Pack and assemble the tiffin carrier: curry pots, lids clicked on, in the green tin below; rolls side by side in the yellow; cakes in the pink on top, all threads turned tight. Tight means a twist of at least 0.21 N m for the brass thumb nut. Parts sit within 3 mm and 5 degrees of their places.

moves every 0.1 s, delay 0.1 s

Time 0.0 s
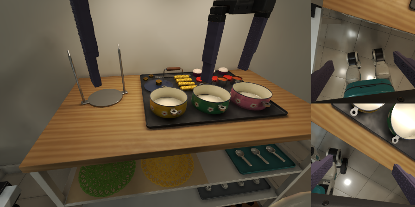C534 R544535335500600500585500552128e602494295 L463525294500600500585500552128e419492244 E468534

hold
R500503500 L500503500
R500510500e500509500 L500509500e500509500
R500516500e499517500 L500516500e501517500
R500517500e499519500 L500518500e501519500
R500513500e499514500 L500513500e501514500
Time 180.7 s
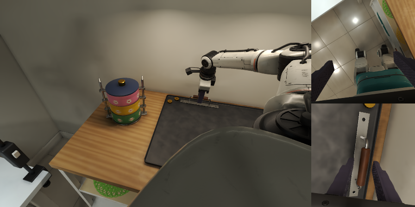C539 R564627417507596527526472593040e589538334 L438523256500600500562500579128e414482190 E447539

R500499500500499500460
hold
hold
hold
hold
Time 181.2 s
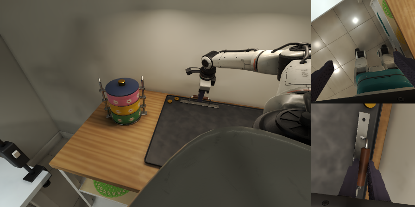C539 R564627417507596527525472593017e589538334 L438523256500600500562500579128e414482190 E447539

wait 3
R499490500
R498479500
R494470500
R488466500500499500500
R473467500500497500500
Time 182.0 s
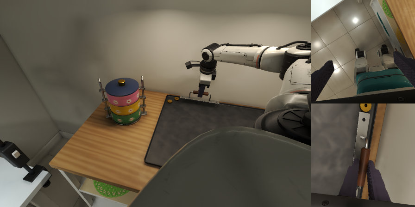C539 R561616417507596527525472593017e591537333 L438523256500600500562500579128e414482190 E447539

R460469500500496499500
R453470499500495499500
R452469499500495500500
R453469498500495501500
R453469496500495500500
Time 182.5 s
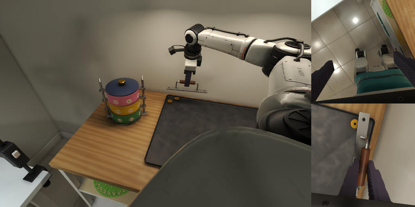C539 R537599417505596527516472595017e581538340 L438523256500600500562500579128e414482190 E447539

R453469495500495500500e475494513 Le500501500
R454469494500495500500
R454467493500495501500
R454469491500495500500
R453469490500495500500
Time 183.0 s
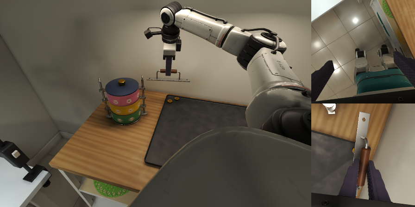C539 R512581413503596527507473596017e566534347 L438522256500600500562500579128e414482190 E447539

R453470489500495500500
R454471488500495500500
R454473486501494500500
R452479483501494500500
R450485481500494501500
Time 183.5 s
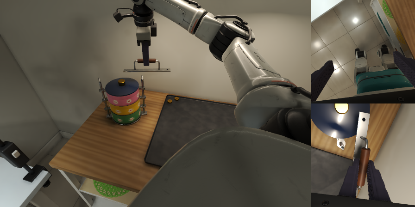C539 R486567406500596528497472596017e546528350 L438522256500600500562500579128e414482190 E447539

R450495479500494501500e468493499
R453502478500495500500e469494498
R463504482500496500500
R475503488500497500500
R488502494
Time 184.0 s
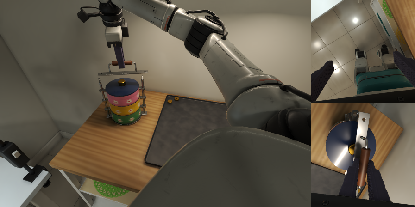C539 R464567397498596527489473596017e531527350 L438523256500600500562500579128e414482190 E447539

R497500498500499501500
R500499499
hold
hold
R500502501
R500505501
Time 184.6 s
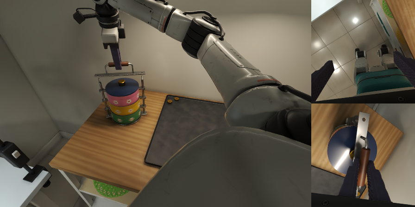C539 R463568396497596527488473595017e531527350 L438523256500600500562500579128e414482190 E447539

R501507501
R500506500
R500505500
R500505500
hold
